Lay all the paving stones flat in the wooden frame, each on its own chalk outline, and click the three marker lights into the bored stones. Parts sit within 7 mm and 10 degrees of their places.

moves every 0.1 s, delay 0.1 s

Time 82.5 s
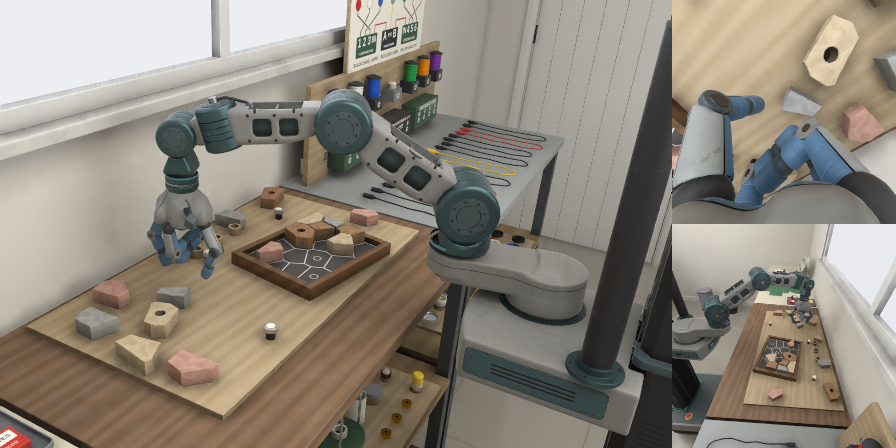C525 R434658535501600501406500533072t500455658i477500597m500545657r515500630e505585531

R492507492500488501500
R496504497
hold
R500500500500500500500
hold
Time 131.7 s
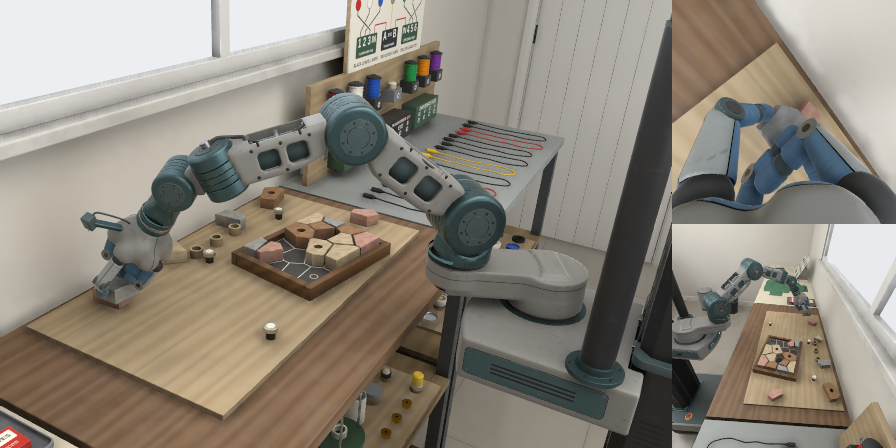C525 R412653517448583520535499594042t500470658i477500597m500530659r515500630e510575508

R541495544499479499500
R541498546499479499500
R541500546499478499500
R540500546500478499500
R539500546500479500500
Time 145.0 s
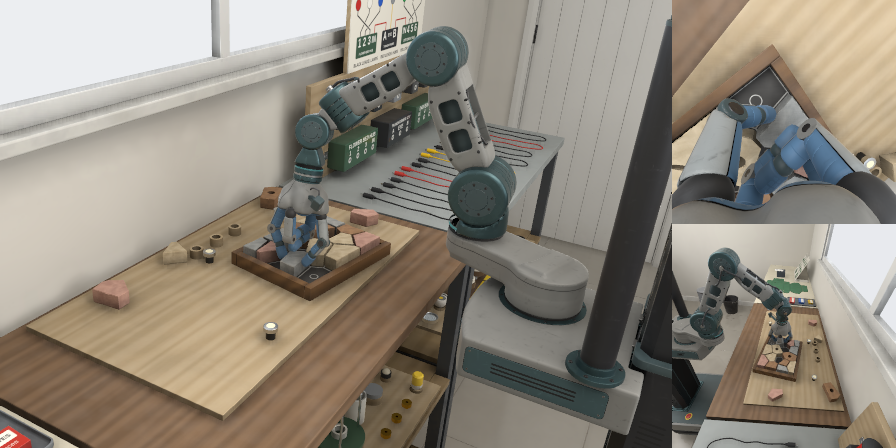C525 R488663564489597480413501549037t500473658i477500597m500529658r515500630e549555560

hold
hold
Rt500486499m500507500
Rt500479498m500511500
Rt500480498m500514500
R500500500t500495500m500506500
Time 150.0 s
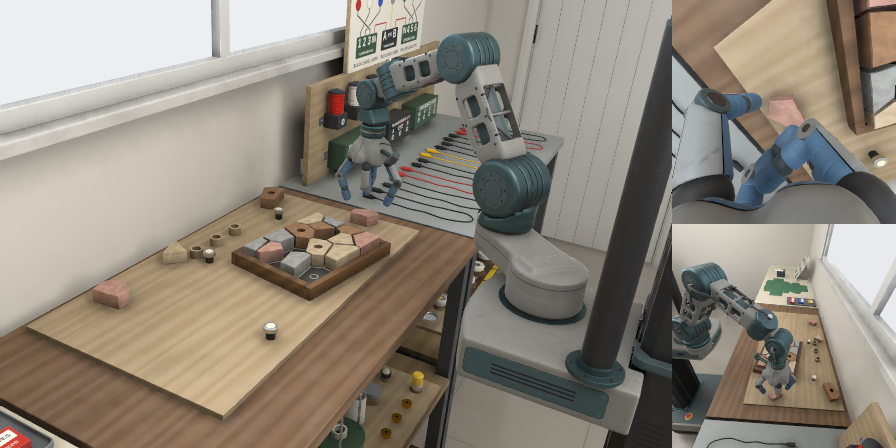C525 R529658637500600500403500526081t500450658i477500597m500550658r515500630e569560587

R500517499500501500500
R500517499
R500514500
R500509500
R500504500
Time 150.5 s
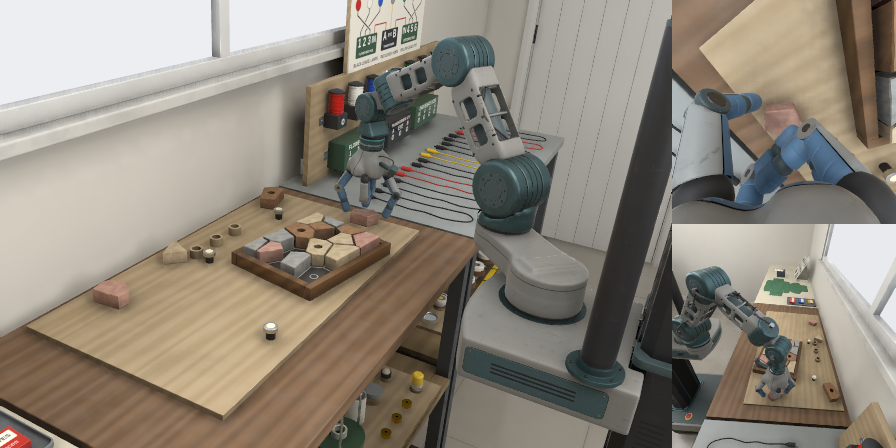C525 R529666637500600500404500526081t500450658i477500597m500550658r515500630e567562589

hold
hold
hold
Rt500511500m500489500
hold
hold
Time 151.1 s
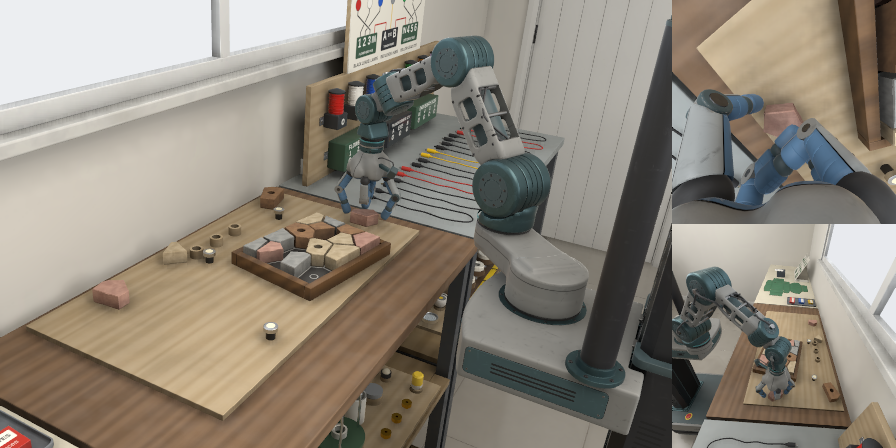C525 R529667637500600500404500526070t500456658i477500597m500545658r515500630e566562589

Rm500495499
Rt500505499m500492498
Rt500506498m500489497
Rt500508498m500486497
Rt500509497m500484496
Rt500510497m500482495
Rt500511497m500480494
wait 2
R500493500
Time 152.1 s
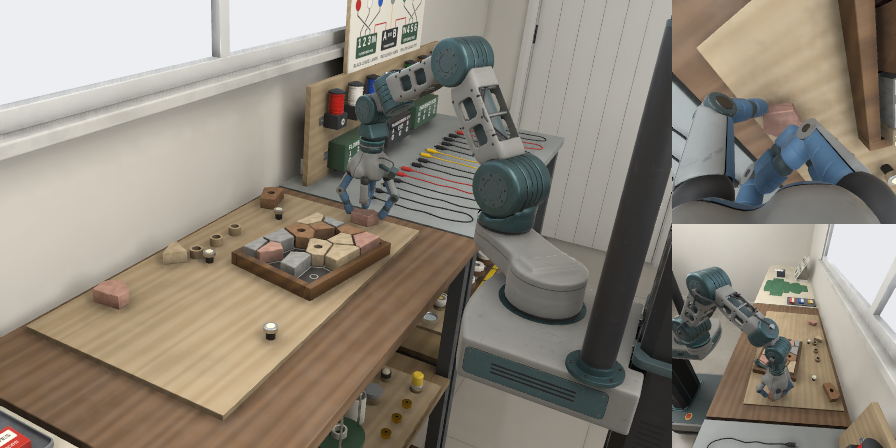C525 R529667637500600500404500526062t500460658i477500597m500541658r515500630e567562589

R500485499500501500500
R498476497500505500500
R496472492500512500500
R491473485500523500500
R487478478500533500500
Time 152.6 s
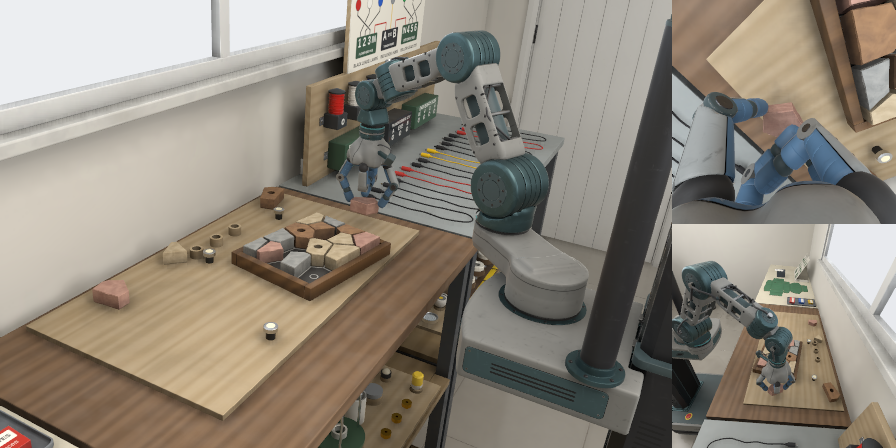C525 R527655634500600500410500544062t500460657i477500597m500541658r515500630e568558583

R485485473500539500500
R484490472500542500500
R484495472499543500500
R483498471499543500500
R484500471500544500500
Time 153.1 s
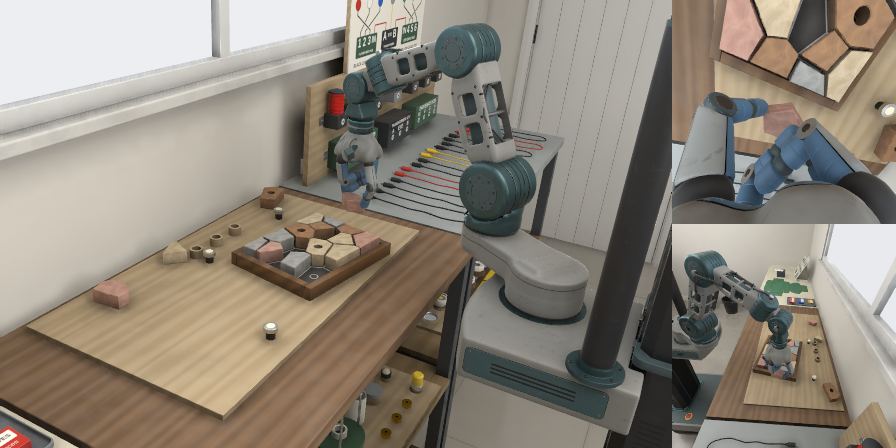C525 R519651619500600500465500594062t500460657i477500597m500541658r515500630e564554573

R484500471500544500500
R484500471499543500500
R484501471499543500500
R484502471500543500500
R484503472500542500500
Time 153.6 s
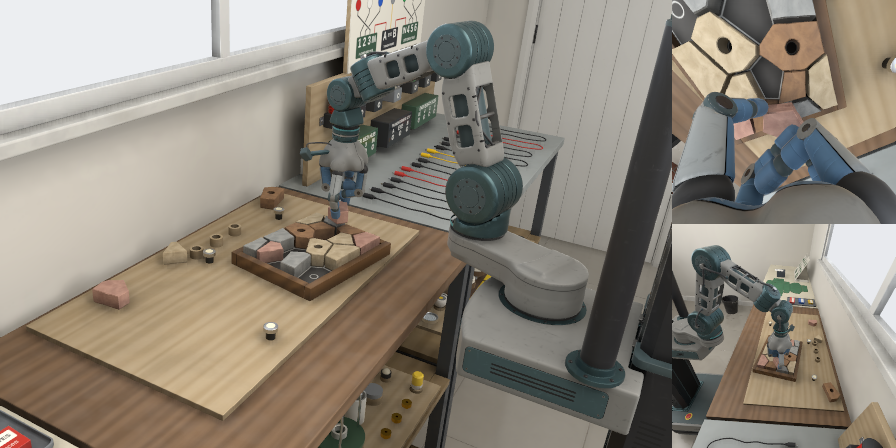C525 R511651605500600500536500593062t500460657i477500597m500541658r515500630e560552565

R486504476500538500500
R489505480500531500500
R493504486500521500500
R496503492500513500500
R498501497
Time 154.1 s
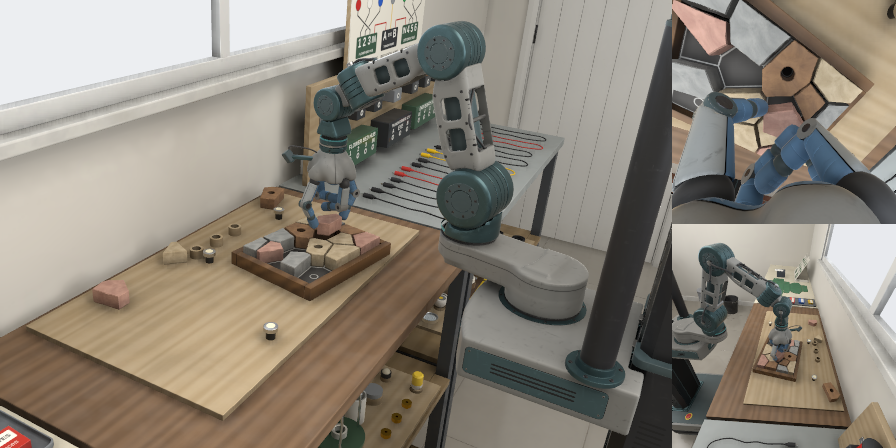C525 R505654594500600500581500559062t500460657i477500597m500541658r515500630e554552557

R499500499
R500499500500500500500
hold
R500500500
R499501500500501500500
R498502500500502501500
R499503501
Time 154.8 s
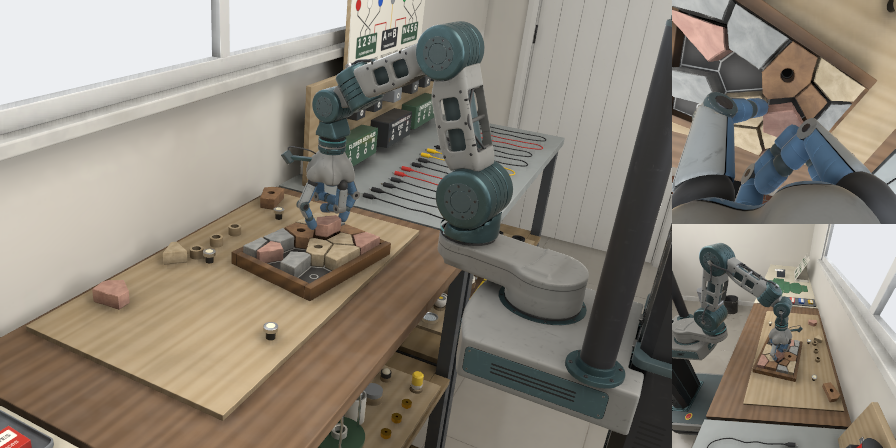C525 R504654594500600500582500557062t500460657i477500597m500541658r515500630e554552557

R500504500500501500500
R500505500
R500505500
R501505500
R501505500e500501504
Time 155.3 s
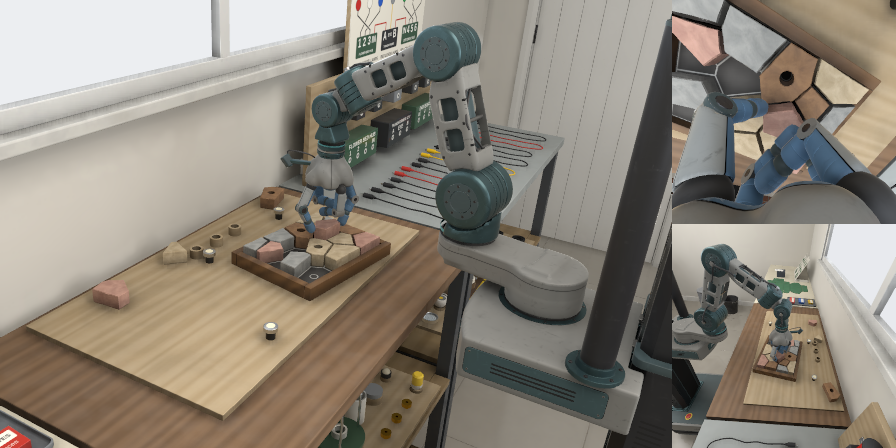C525 R504657594500600500583500556062t500460657i477500597m500541658r515500630e553552557

R500505500e500501504
R500504500e499501503
R500502499
hold
R500500500
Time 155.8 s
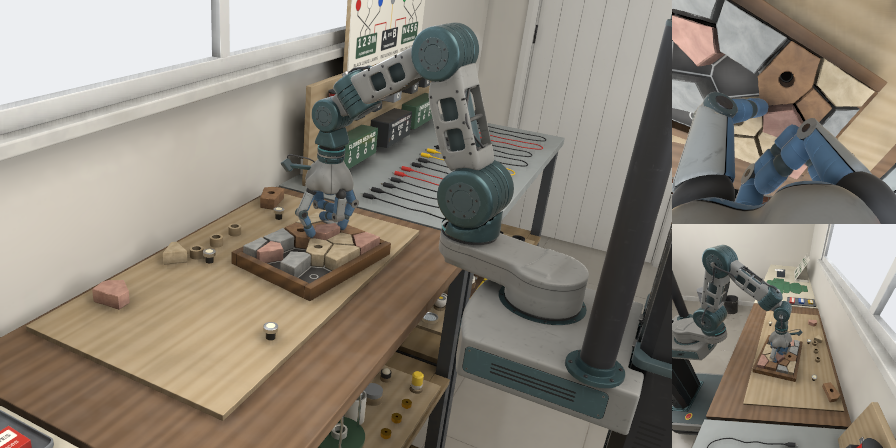C525 R504659594500600500583500556062t500460657i477500597m500541658r515500630e552553559

hold
Rt500492500m500508500
Rt500486500m500514500
Rt500482499m500516499
Rt500493500m500508500
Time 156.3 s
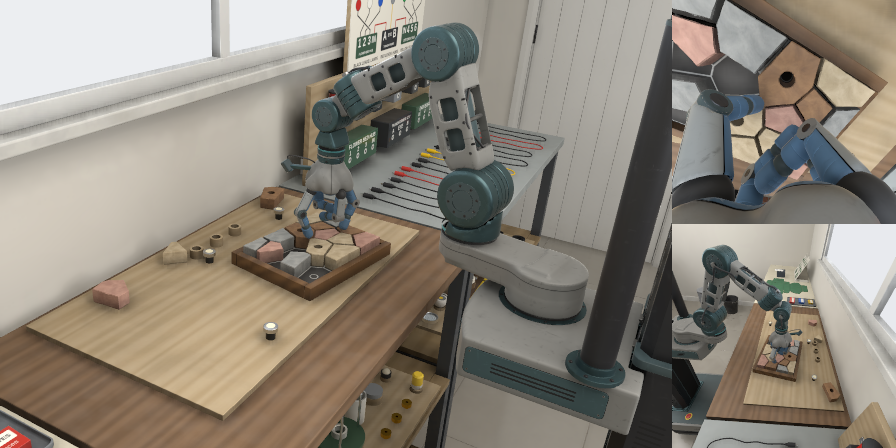C525 R504659594500600500583500556080t500450658i477500597m500549658r515500630e552553559

Rt500504500m500498500
Rt500508500m500494500
Rt500506500m500494500
hold
hold
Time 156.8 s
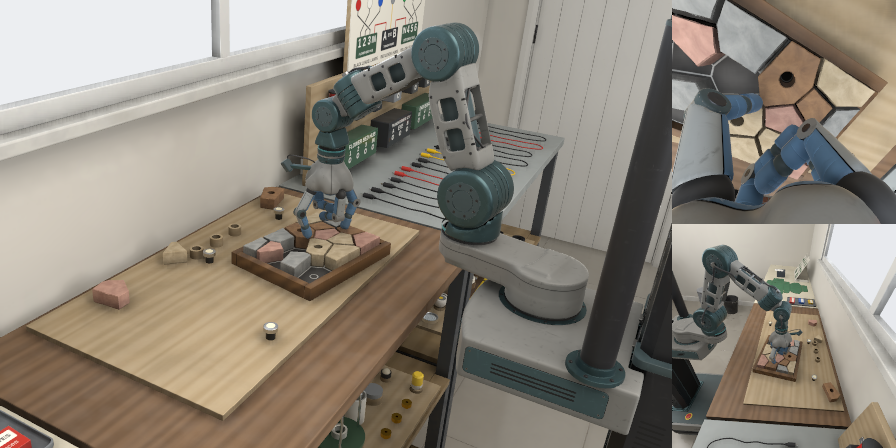C525 R504659594500600500583500556077t500452657i477500597m500548658r515500630e552553559

hold
R500494500
R499488500
R494485499501497501500
R485487497502493501500
R471492493503487502500
